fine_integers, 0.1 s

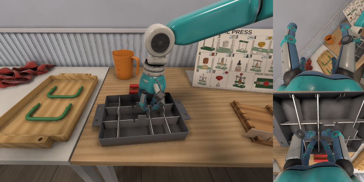R 406 -169 79, -5 5 -100, 88 48 -2, 24, tips 0 -19 123, 19 0 123, 0 19 123, -18 0 123. L 419 135 588, 69 -67 -29, -65 -74 16, 126, tips 0 73 123, 73 0 123, 0 -73 123, -73 0 123. Base. Head -20 38. Camera 157 -30 364, 74 -27 -62, -34 -94 0
40632,-16911,7886,-15691,-26456,-311,2441,0,-1877,12289,1880,0,12284,0,1904,12300,-1838,0,12309,41892,13513,58800,20676,-6469,14345,12610,0,7273,12311,7281,0,12308,0,-7280,12308,-7280,0,12308,0,0,0,-3494,6648

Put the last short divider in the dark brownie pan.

39325,-18962,11050,-14751,-26975,-269,2436,0,-1860,12283,1893,0,12293,0,1915,12308,-1825,0,12312,41876,13515,58802,20671,-6472,14356,12610,0,7274,12311,7282,0,12307,0,-7282,12307,-7282,0,12307,-2,-5,5,-3481,6640
